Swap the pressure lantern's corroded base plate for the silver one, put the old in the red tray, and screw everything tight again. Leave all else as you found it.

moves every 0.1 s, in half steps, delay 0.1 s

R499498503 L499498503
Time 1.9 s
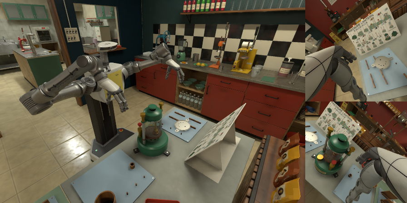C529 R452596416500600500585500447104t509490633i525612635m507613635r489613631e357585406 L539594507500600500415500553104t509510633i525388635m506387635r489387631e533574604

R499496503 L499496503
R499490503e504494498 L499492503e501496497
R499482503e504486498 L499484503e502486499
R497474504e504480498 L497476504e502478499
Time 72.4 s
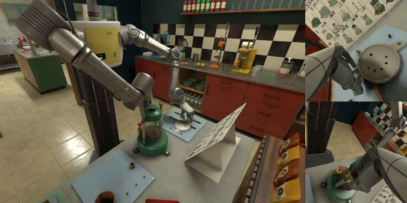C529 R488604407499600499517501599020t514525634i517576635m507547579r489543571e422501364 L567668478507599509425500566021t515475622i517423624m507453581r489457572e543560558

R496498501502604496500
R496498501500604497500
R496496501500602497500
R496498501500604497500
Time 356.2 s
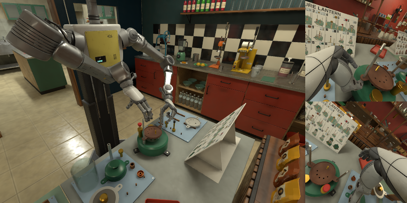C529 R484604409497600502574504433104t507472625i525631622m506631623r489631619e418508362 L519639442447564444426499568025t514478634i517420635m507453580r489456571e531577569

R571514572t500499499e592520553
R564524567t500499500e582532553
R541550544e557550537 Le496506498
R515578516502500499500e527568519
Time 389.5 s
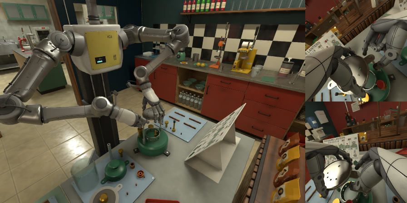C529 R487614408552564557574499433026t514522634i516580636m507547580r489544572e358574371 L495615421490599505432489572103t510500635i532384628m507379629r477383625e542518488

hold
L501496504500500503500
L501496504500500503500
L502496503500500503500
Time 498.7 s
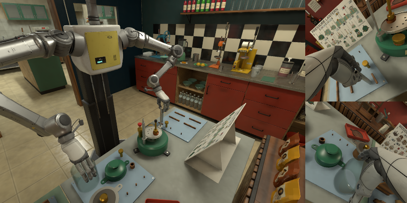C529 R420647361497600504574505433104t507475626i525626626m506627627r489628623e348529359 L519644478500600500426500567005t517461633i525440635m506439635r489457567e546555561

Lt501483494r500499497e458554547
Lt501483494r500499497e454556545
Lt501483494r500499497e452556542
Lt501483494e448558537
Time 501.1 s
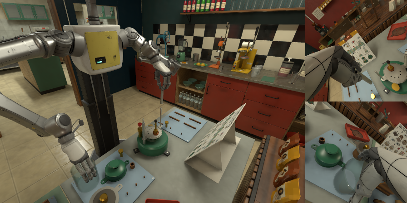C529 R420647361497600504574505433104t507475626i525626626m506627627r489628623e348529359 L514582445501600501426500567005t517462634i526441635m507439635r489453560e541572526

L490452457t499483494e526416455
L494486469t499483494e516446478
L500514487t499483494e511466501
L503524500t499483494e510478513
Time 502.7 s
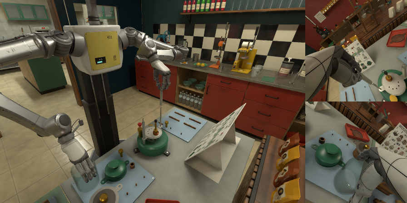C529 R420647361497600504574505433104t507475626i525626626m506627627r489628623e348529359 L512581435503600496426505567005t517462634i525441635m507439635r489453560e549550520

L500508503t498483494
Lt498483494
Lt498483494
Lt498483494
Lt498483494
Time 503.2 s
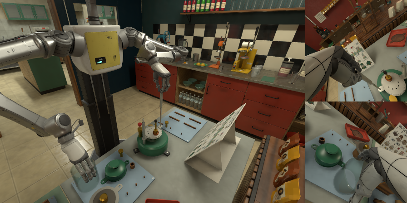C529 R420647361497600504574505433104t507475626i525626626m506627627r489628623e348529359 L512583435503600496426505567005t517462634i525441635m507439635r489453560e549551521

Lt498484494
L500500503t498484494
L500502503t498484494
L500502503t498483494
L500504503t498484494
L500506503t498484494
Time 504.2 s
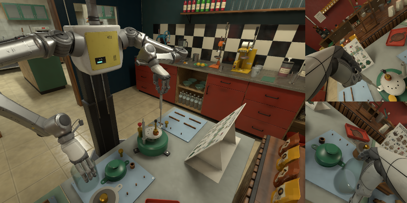C529 R420647361497600504574505433104t507475626i525626626m506627627r489628623e348529359 L512586435503600496426505567005t517462633i525441635m507439635r489453560e549553521

L500506503t497484494
L500502503t497484494
Lt497484494
Lt497484494
L500500503t497484494
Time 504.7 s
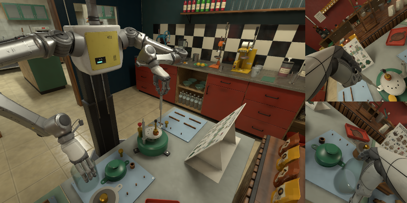C529 R420647361497600504574505433104t507475626i525626626m506627627r489628623e348529359 L512587435503600496426505567005t517462633i525441635m507439635r489453560e548554522

L500512503t497484494
L500528503t497484494
L501542504t497484494
L499552506t497484494e493524513
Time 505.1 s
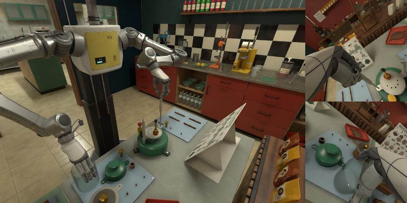C529 R420647361497600504574505433104t507475626i525626626m506627627r489628623e348529359 L512592435503600496426505567005t517462633i525441635m507439635r489453560e548556523

L499556506t497484494e491524515
L500556503t497484494e489528511
L500558503t497484494e488530514
L500556503t497484494e488530514
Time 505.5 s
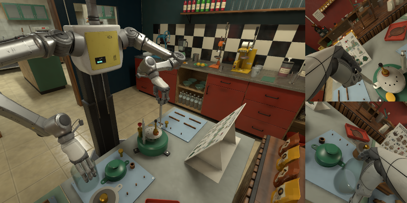C529 R420647361497600504574505433104t507475626i525626626m506627627r489628623e348529359 L512605435503600496426505567006t517462633i525441635m507439635r489453560e546562526

L499554506t497484494e489526511
L499550506t497484495
L500538503t497484495
L500526503t497484494
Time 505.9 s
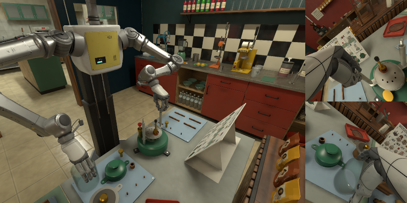C529 R420647361497600504574505433104t507475626i525626626m506627627r489628623e348529359 L512616435503600496426505567006t517462633i525441635m507439635r489453560e543568528

L500514503t497484494
Lt496484494
Lt496484494
Lt496484494
Rt500499500i501496503m500497504r499497503 Lt496484494
Rt501509504i502491504m501493503r499491504 Lt496484494
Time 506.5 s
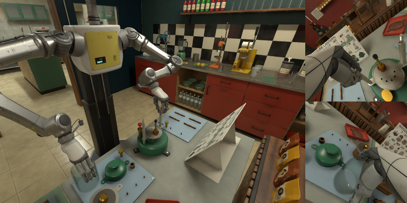C529 R420647361497600504574505433104t507475626i525626626m506627627r489628623e348529359 L512619435503600496426505567006t517462633i525441635m507440635r489453560e542570529

Rt502514506i503490504m501490502r499490504 Lt496484494
Rt502512504i505490503m502492502r499490503 Lt496484494
Rt502515505i504490503m501490502r497490503 Lt496484494
Rt503518505i503490502m499493502r495490502 Lt496484495
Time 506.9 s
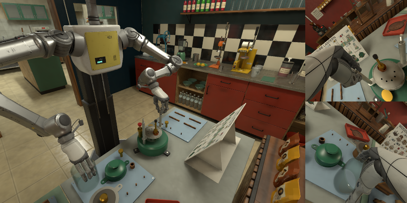C529 R420647361497600504574505433104t508487631i528616631m507618630r488617627e348529359 L512619435503600496426505567006t517462633i525441635m507440635r489453560e542570529

Rt503518505i500490502m499496503r496490502 Lt496484495
Rt504525503i499490502m499496503r496490501 Lt496484494
Rt504525503i499490502m500493502r496490501 Lt496484494
Rt504524502m500490501r497490501 L500498503t496484494
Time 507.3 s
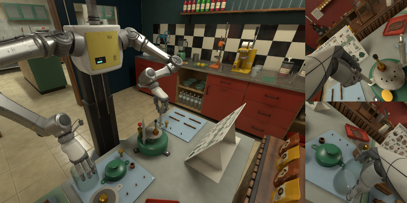C529 R420647361497600504574505433098t510498635i531609633m507615633r482608629e348528359 L512619435503600496426505567006t517462634i525441635m507440635r489453560e542570529

Rt503522502i498488502m500489501r497490501 Lt496484494
Rr499490501 Lt496484494
Lt496484494
R500498503t503519502r501492501 Lt496487496i499507497m500507497
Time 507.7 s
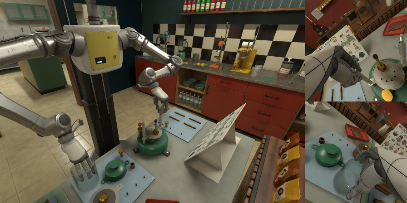C529 R420647361497600504574505433097t510499635i531609633m507614633r477605630e348528359 L512619435503600496426505567006t517462633i525441635m507440635r489453560e542570529

R500480503t502519502 Lt498495499i499503499m500503499
R500456503 Lt500501500i500499500m500499500
R500426503
R501402504 L499496506i500499500m500499500
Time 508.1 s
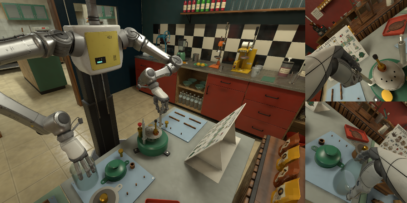C529 R420642361497600504574505433097t510498635i530608633m507613633r477604630e346525360 L512619435503600496426505567007t516463634i526440635m507439635r489453560e542570529

R515396513e483430511 Lt500500499i500499500m500499500
R534402522e504444505 L501494504t500502500i500497500m500497500
R559416530e528462494 L501478502t499506500i500492499m500492499r500501503
R575428538e551476484 L501456502t498510501i500486499m500488499r500501505
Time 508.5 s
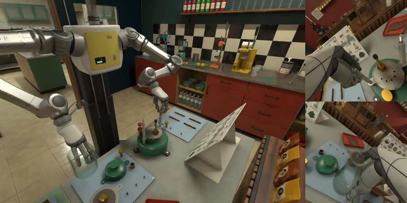C529 R424622363497600504574505433097t510498635i530608633m507613633r477604630e342511362 L512619436503600496426505567011t516464633i526438636m507436636r489453560e542570529

R581436543e568486480 L501430504t498512501i500486500m500488500r500501506
R583438545e574480478 L502412509m500492501r500501506
R580438545e579478482 L514450535t499504500r500501505
R580436545e586474487 L529504564504500502500r500502504
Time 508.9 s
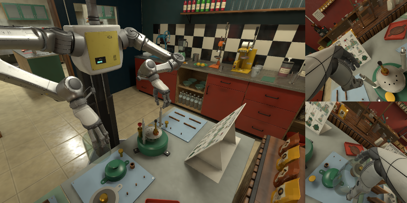C529 R441607371497600504574505433097t510498635i530608633m507613633r477604630e355507358 L513605436503600496426505567037t514476634i526423635m507423635r489455567e545563527

R581436549e588470490 L533548573504500502500
R579436553e590468496 L530576562r500501502
R574436554e590464502 L526590553503500500500
R572436553e593460509 L523592550504500502500
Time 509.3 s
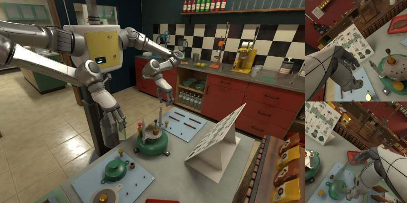C529 R458594382497600504574505433097t510498635i530608633m507613633r477604630e373500356 L519613449502600498426503567039t514477634i526422635m507422636r489456571e546563544

R570440557e594458514 L522594549
R570448565e599462520 L522592549501500502500
R571460572499498498500e605470525 L517592542
R571472579e609478530 L512586529
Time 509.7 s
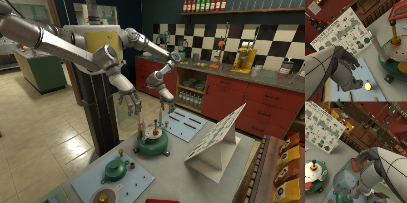C529 R474582394497600504574505433097t510498635i530608633m507613633r477604630e393491359 L525634459501600500426500568039t514477634i526422635m507422636r489457572e542568557

R569484583e616490539 L504570515500500500500
R568494582e613496545 L501546504
R565500581e606500549 L498522501
R561508579e600512551 L496506501
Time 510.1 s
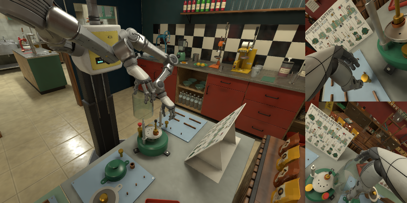C529 R491579412497600504574505433097t510498635i530608633m507613633r477604630e418488367 L527649463500600501426500568039t514477634i526422635m507422636r489457572e538573560

R541540557e577536534
R518576527e551566514
R502592506e533582500
R495590496e521578494
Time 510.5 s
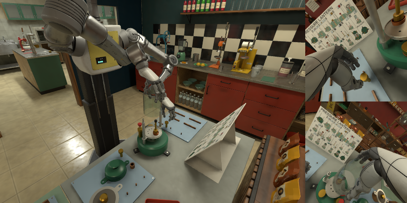C529 R501588424497600503574505433097t510498635i530608633m507613633r477604630e436495375 L527651464500600500426500568039t514477634i526422635m507422636r489457572e537574560

R495586496e516576498
R494582499e512574499
R494566499e507558500 L498498501
R494546499
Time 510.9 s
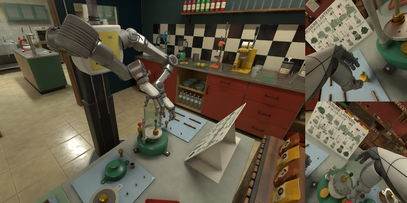C529 R501608424497600504574505433097t510498635i530608633m507613633r477604630e440512375 L526650463500600501426500568039t514477634i526422635m507422636r489457572e537574560

R494524499
hold
R496496498
hold
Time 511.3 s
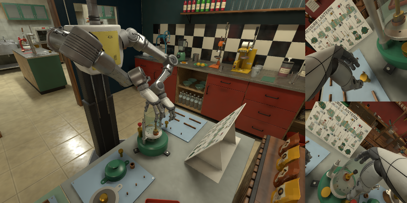C529 R501614424497600504574505433097t510498635i530608633m507613633r477604630e441517375 L527650463500600501426500567039t514477634i526422635m507422636r489457572e537574560

hold
hold
L496498498
R496496498
L496498498
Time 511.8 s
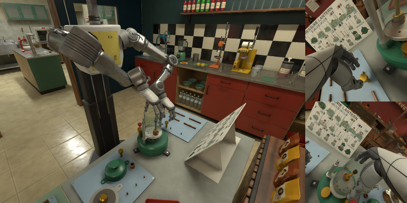C529 R501614424497600504574505433097t510498635i530608633m507613633r477604630e441517375 L526650463500600501426500568039t514477634i526422635m507422636r489457572e537574560

hold
hold
hold
R496506501 L495510504
R494514499497500500500 L492524506498498501500
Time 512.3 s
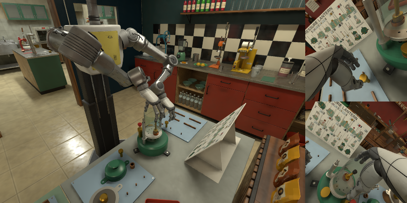C529 R501614424497600504574505433097t510498635i530608633m507613633r477604630e440517375 L526651463500600501426500568039t514477634i526422635m507422636r489457572e537574560

R494516499 L492530506
R496514501 L495528504
R496512501 L496526501
R497512500 L497520500e498508491
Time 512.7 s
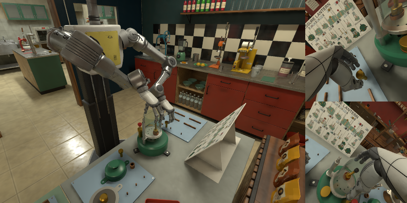C529 R500618424497600503574504433097t510498635i530608633m507613633r477604630e441521375 L525657464500600500426500567039t514477634i526422635m507422636r489457572e534578561

R497512500 L497510500
R497510500
hold
R496498501
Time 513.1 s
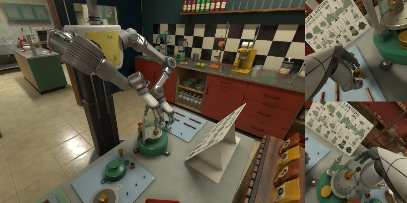C529 R500621424497600503574504433097t510498635i530608633m507613633r477604630e441524375 L525660464500600500426500567039t514477634i526422635m507422636r489457572e534579560

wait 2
R497498500t502515502i499492501m500493500r501495501
Rt501505501i500497500m500498500r500498500
Rt500499500i500501500m500501500r500501500
hold
Ri500501500m500501499r500501500
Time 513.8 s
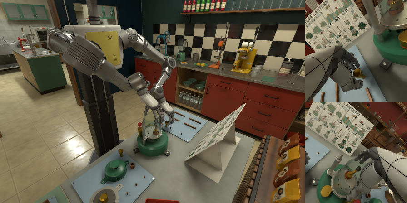C529 R500621424497600503574504433102t509494634i531610633m507615633r477606630e441524375 L525660464500600500426500567039t514477634i526422635m507422636r489457572e534579560

Rt500501500i500501500m500501499r500501500
Rt500499500i500503500m500503498r499503500
Rt499493497i498506501m500508496r503508500
Rt498486493i496509499m500512494r506513498
Rt498484492i496511494m500513491r506515494
Rt498486494i496511492m500513491r507513493
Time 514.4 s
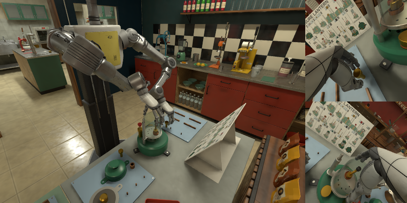C529 R500621424497600502574504433104t509489632i529618633m507622629r480614630e441524375 L525660464500600500426500567039t514477634i526422635m507422636r489457572e534579560

Rt498487495i498512489m500512490r506511493
Rt499491496i499510492m500509492r505510493
Ri500505496m500504496
Rm500501500r501503497
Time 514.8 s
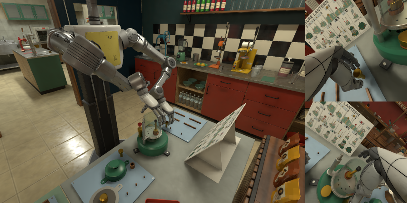C529 R500621424497600502574504433104t506470624i525632622m507638616r488631620e441524375 L525660464500600500426500567039t514477634i526422635m507422636r489457572e534579560

Rm500498502
Rm500498503
Rm500497503
R497496500m500497502
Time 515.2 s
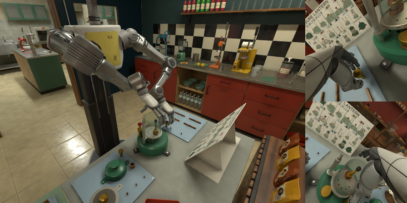C529 R500621424497600502574504433104t506469623i525632621m507637618r489633618e441524375 L525660464500600500426500567039t514477634i526422635m507422636r489457572e534579560

Rm500497502
R497494500m500497502e505490504
R496478501m500498502
R496456501
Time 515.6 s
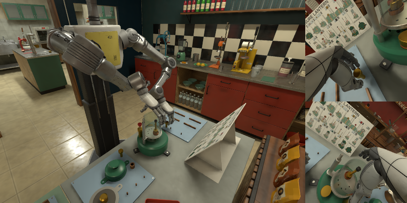C529 R500621424497600502574504433104t506469623i525632621m507634621r489633618e442523376 L525660464500600500426500567039t514477634i526422635m507422636r489457572e534579560

R496430498
R493416490e481428489
R476444463e460446475
R460486432499500498500e434482457
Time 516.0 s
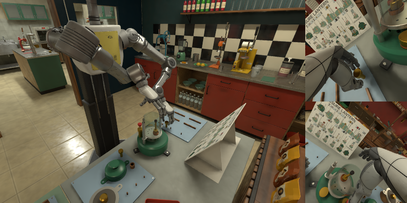C529 R500607423498600503574503433104t506469623i525632621m507633622r489633618e439512374 L525660464500600500426500567039t514477634i526422635m507422636r489457572e534579560

R451512414499500498500e422502451
R449520408i499500500e416508454
R450522409499500498500e418508459
R448524413e418510465
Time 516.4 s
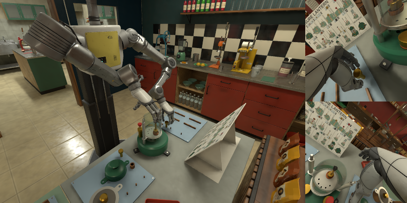C529 R491607406498600502574502433104t506469623i525632621m507633622r489633618e423510364 L525660464500600500426500567039t514477634i526422635m507422636r489457572e534579560

R448524413499502498500e414510468
R450526412499502498500e416512474
R452522411498500497500e423508481
R450524412
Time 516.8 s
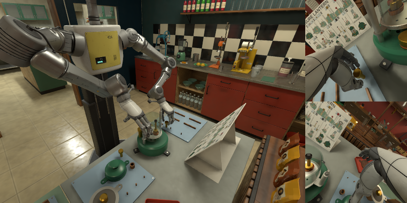C529 R480613386499600501574501433104t506469623i524632621m507633622r489633618e404512357 L525660464500600500426500567039t514477634i526422635m507422636r489457572e534579560

R450522412499500498500
R451522414e431510493
R451522414499502498500e435506494
R451522414498502497500e443510498
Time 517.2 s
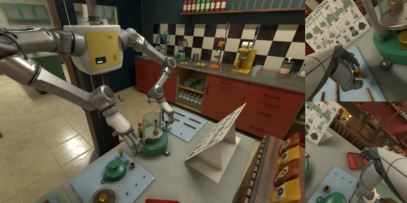C529 R470618366500600500574500433104t506469623i524632621m507633622r489633618e387513354 L525660464500600500426500567039t514477634i526422635m507422636r489457572e534579560

R450524412e447512500
R450522412499500498500e450510501
R453520413498500497500e456512501
R454524417
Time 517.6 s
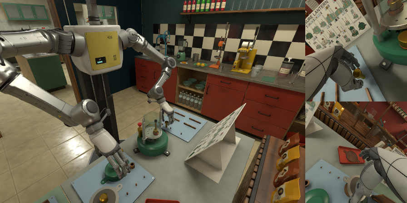C529 R458624344501600499574498433104t506469623i524632621m507633622r489633618e371515354 L525659464500600500426500567039t514477634i526422635m507422636r489457572e534578560

R463542435
R474554457
R487550480
R496536495
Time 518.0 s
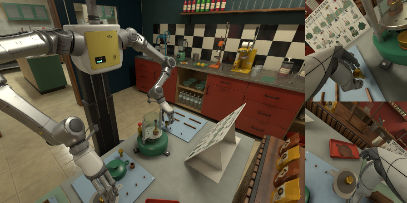C529 R451633332502600498574497433104t506469623i524632621m507633622r489633618e368522354 L525660464500600500426500567039t514477634i526422635m507422636r489457572e534579560

R501518504
hold
hold
R500496503499500498500
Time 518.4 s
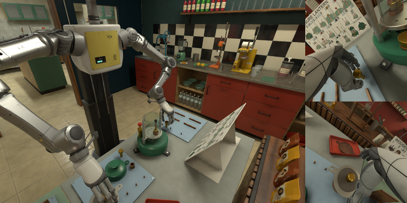C529 R450639331502600498574497433104t506469623i524632621m507633622r489633618e368527355 L525660464500600500426500567039t514477634i526422635m507422636r489457572e534579560

hold
hold
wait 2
R500498503
R501498504
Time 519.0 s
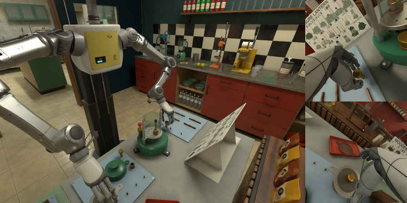C529 R451638331503600498574496433104t506469623i524632621m507633622r489633618e367527355 L525660464500600500426500567039t514477634i526422635m507422636r489457572e534579560

hold
hold
hold
R498514501
R498530501e517526499
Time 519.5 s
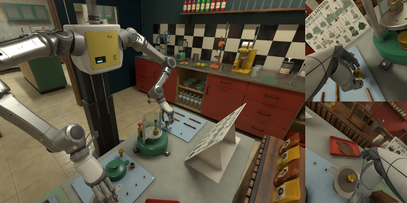C529 R451638331503600498574496433104t506469623i524632621m507633622r489633618e368527355 L525660464500600500426500567039t514477634i526422635m507422636r489457572e534579560

R498538501e516532501
R500538503
R498536501
R500532503
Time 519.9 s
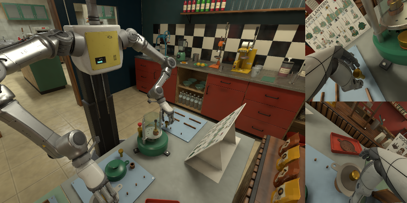C529 R451646331503600498574497433104t506469623i524632621m507633622r489633618e369534355 L525660464500600500426500567039t514477634i526422635m507422636r489457572e534579560

R498530504
R498530501
R500528503
R500522503
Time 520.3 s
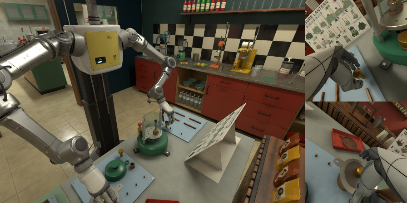C529 R451654331503600498574497433104t506469623i524632621m507633622r489633618e370541356 L525660464500600500426500567039t514477634i526422635m507422636r489457572e534579560

R498510501
hold
R500498503
hold
